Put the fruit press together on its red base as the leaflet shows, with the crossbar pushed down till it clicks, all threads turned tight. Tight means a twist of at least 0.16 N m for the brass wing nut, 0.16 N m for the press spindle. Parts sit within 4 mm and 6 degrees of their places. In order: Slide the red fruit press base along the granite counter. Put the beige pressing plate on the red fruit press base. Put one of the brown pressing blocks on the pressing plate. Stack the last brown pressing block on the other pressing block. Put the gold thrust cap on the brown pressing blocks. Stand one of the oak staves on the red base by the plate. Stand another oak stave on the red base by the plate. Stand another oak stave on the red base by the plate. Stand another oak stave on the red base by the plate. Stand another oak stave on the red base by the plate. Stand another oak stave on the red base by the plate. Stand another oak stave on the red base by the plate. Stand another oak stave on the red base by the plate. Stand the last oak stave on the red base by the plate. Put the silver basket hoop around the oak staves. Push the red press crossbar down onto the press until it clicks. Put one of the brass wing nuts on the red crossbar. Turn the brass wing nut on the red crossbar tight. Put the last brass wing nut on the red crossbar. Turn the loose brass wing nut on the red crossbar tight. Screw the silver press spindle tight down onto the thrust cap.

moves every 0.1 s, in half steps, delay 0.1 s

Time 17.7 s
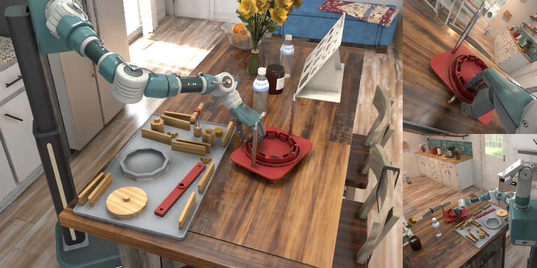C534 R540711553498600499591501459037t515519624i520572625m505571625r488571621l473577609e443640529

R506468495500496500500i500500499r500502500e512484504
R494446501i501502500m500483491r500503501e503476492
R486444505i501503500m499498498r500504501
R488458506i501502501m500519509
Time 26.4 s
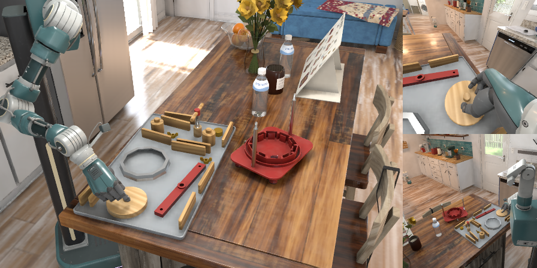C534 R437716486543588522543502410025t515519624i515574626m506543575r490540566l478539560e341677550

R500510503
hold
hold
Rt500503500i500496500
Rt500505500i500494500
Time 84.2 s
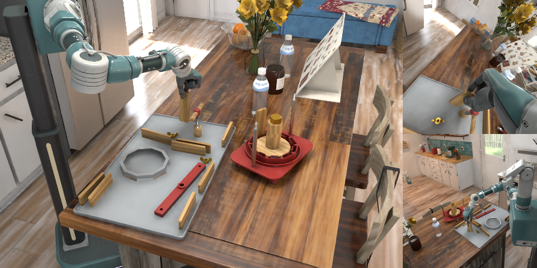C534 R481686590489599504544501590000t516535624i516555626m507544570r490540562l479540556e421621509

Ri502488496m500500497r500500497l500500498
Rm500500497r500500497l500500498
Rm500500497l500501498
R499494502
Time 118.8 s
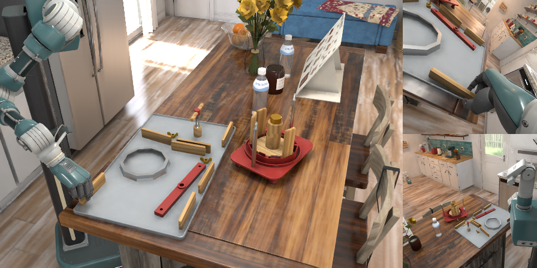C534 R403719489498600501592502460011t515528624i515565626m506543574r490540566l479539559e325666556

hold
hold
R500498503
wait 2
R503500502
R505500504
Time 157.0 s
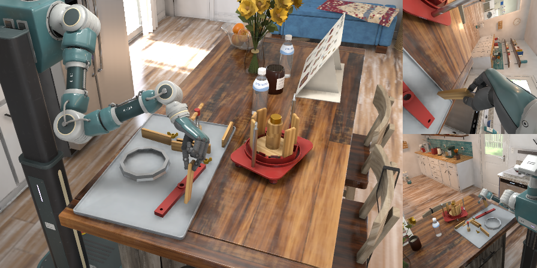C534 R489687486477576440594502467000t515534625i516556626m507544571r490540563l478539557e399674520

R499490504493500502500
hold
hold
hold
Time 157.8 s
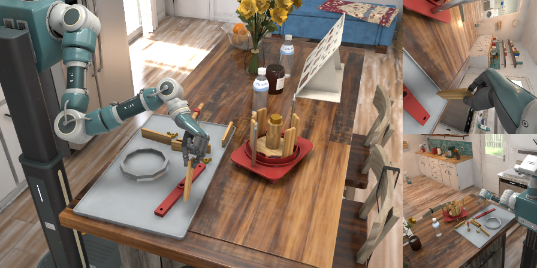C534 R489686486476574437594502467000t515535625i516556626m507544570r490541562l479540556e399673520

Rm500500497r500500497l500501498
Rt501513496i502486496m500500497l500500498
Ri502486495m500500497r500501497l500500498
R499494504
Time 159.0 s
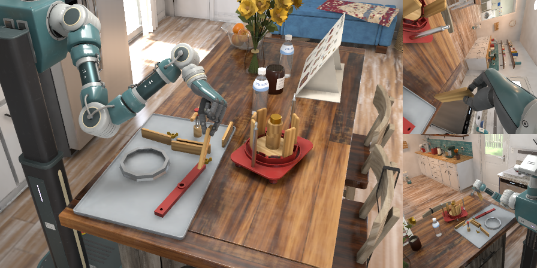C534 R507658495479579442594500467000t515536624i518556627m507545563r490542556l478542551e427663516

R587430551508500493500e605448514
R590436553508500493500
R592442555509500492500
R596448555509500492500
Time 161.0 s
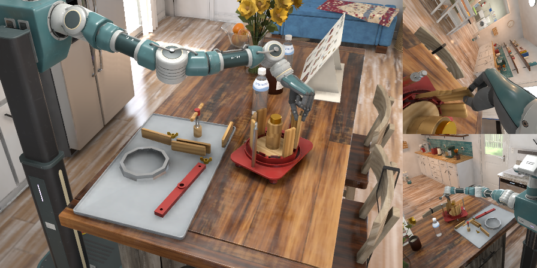C534 R576679534494592461593491464000t516536625i517555626m507545563r489543556l478542551e474632542

hold
hold
hold
hold
R492498501
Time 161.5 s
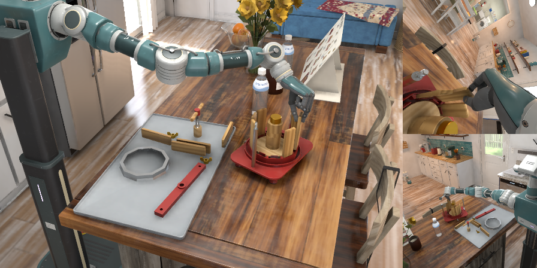C534 R576679533494592461593491464000t516536625i517555626m507545563r489542556l478542551e474632542

R488498499
hold
R491498498
hold
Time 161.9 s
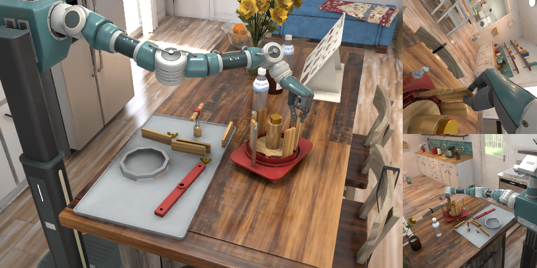C534 R575679533494592461593491464000t516536625i517555626m507545563r489542556l478542551e473632541

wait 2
R490500503500498500500
R486502505500498497500
R488504503500498497500
R492508501
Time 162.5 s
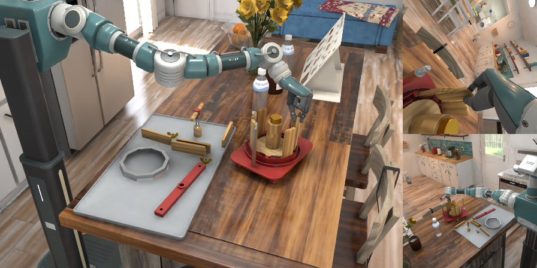C534 R575680534495592461593490465000t516536625i517555626m507545563r489542556l478542551e472634539

R494508501
R494508501
R494508501
R494508501
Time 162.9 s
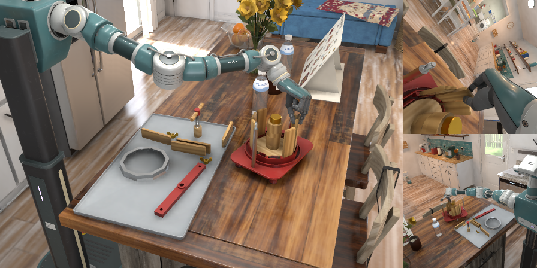C534 R574682534496592461593490466000t516536625i517555626m507545563r489542556l478542551e472635539

R494508501
R494510501
R494510501
R496508499
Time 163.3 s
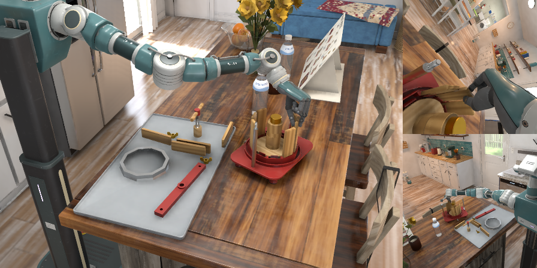C534 R574685534496592461593490466000t516536625i517555626m507545563r489543556l478542551e472635540

R496508499
R494508501
R494508501
R493508500t501513496
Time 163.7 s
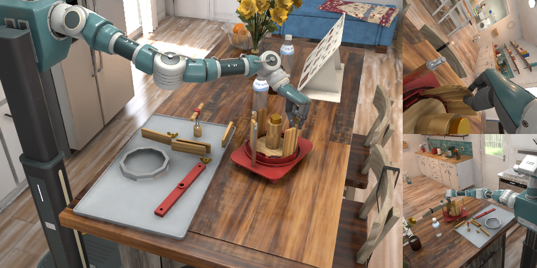C534 R575687534496592461593490466000t516536625i517555626m507545563r489543556l478542551e472636540

hold
hold
hold
Rt501510497i501489496
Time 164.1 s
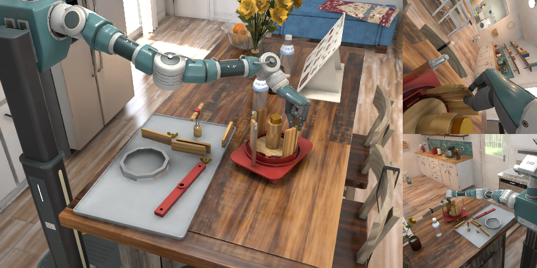C534 R574688534496592461593490466000t515536625i516555626m507545563r489542556l478542551e472636540

R494498501t501504499i501496499
R494496501t500499500i500501500
R494492501t500499500
R494476501t500498500i500502500
R492458501500498500500t500498500i500502500
R476440505502490501500t500495499i499506499m500500501r500500501l500500501
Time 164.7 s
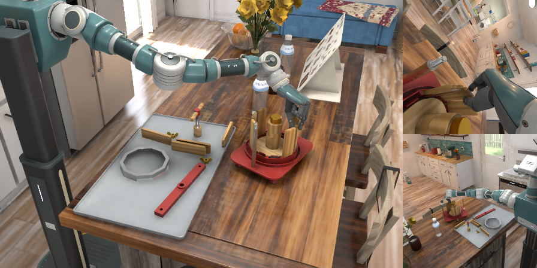C534 R575684534496592461593490466003t515533625i516558627m507545563r489542556l478542551e472635539

R458428506506480502500t500493500i499509499m500498504r500500503l501498503
R434436508509466504500t500495500i499507499m500497505r500499503l501497504e449528441
R408454513512450507500t500498500m500500505r500498507l500499504
R391478515514440508500m500500504l500500502
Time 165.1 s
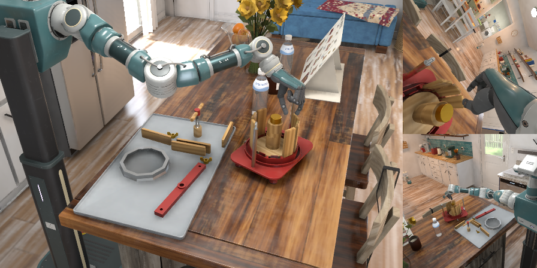C534 R565671536501594466599493484012t515527625i516565625m507543567r490542559l478540554e460643526

R387496517514438511500t500501500r500500504l500500502
R390512519512438514500m500500502r500500502
R391524520511436516500m500500502r500500502l500500502e423528462
R391536520509436517500l501500502e432540481
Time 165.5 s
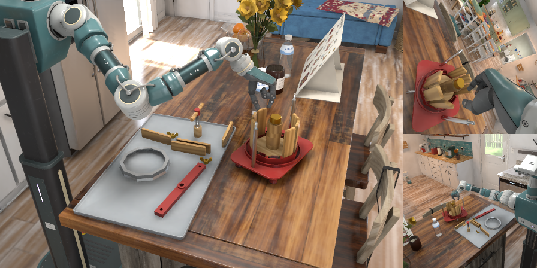C534 R541671540506597477595501530012t515528624i515566625m507543570r490541564l478540557e441652516

R392544523508438519500m499500502e440546497
R394554527507438520500m499500502e445536496
R395562526504438521500m500500502l500499501
R399572524503440520500m500500502
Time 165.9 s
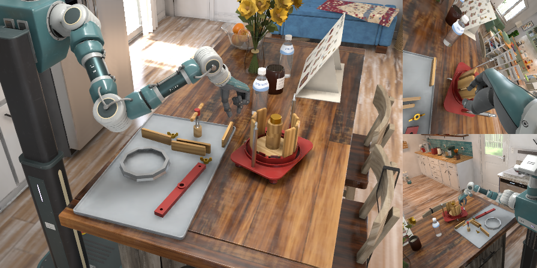C534 R518681544502599484571510570011t515528624i515566625m506543572r490540566l479540559e427660514

R407582523501444518500
R421588521501452516500
R439590517500464513500
R463578512498478509500l501500500
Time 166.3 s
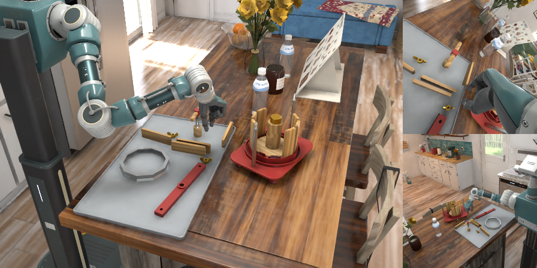C534 R499698548497599485538516591011t515528624i515566625m506543574r490540566l478539559e417664513

R481556508499490504500
R492532504500496503500
hold
R499502504
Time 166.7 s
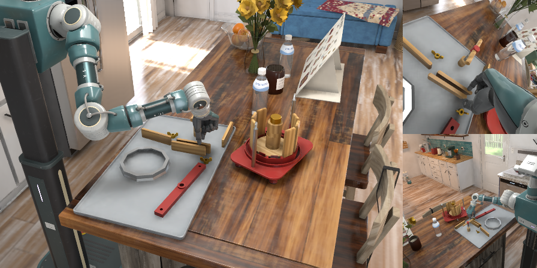C534 R496709548494599484531517594011t515528624i515566625m506543574r490540566l479539559e416666514

hold
hold
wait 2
R502498504
R505500504
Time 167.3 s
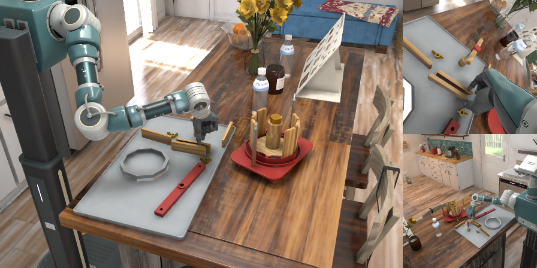C534 R496709549494599484531517594011t515528624i515566625m506543574r490540566l479539559e416666514

R502500504
hold
hold
hold
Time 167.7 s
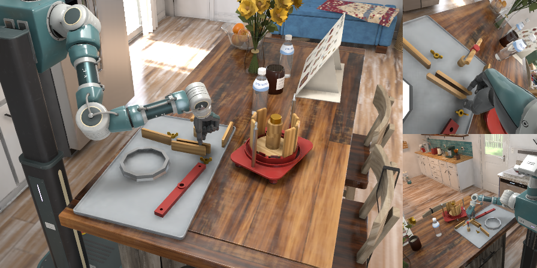C534 R497709549494599484531517594011t515528624i515566625m506543574r490540566l479539559e417666515

R499506502
R499518502502500501500
R500520503
R499512504502502501500
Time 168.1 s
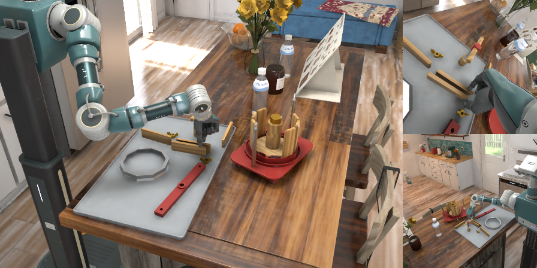C534 R497712549494599485531516594011t515528624i515566625m506543574r490540566l479539559e417667515

R498504503
R496504502i499500500
hold
hold
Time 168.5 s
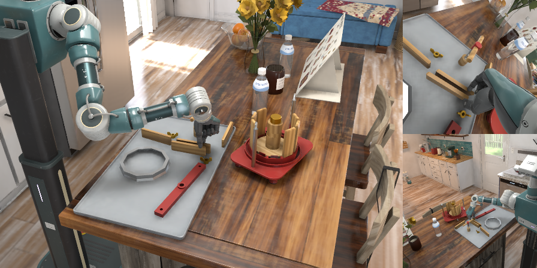C534 R496712549494599486531516594011t515528624i515565625m506543574r490540566l479539559e416667515

R500502500
R503502500
R508504499
R511502498i500501501
R515502497
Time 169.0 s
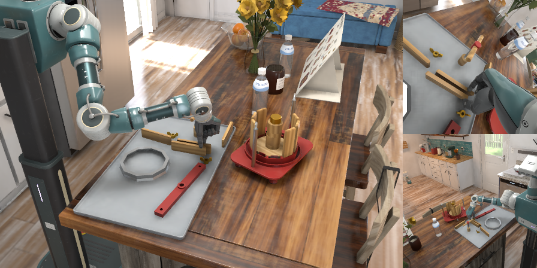C534 R498712549493599486531516594010t515528624i515564625m506543574r490540566l479539559e418667516

R515502497
R515502497i499503501
R514502495
R512502497i499504501
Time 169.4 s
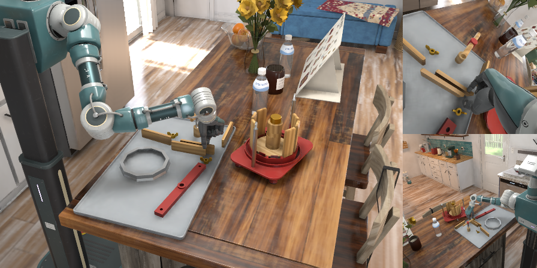C534 R501712548493599486531516594010t515528625i516564626m506543574r490540566l479539559e421666516

Ri499504500
R504504501
hold
R499502502
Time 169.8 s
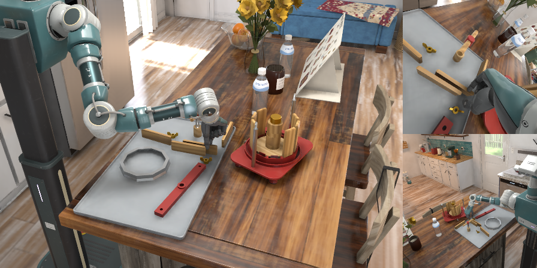C534 R503712547493599486531516594010t515528625i515564625m506543574r490540566l479539559e422666516

Ri499504501
hold
R499492504i499504501
R501474506503500500500
R506472509511500496500i500501500
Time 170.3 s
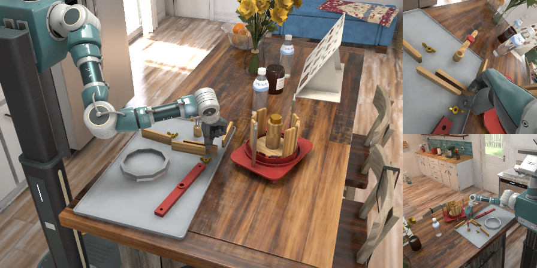C534 R503711547493599486531515594012t515528625i515567626m506543574r490540566l479539559e422665516

R510488513518500493500i500498500
R509508514518500493500
R506524509511500496500
R501524506505500496500i500499499
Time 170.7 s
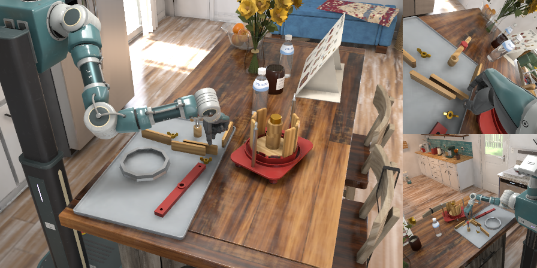C534 R505710550498600497532503595011t515528624i515566626m506543574r490540566l479539559e422668518

R500512503
R498502503500500500500
hold
hold
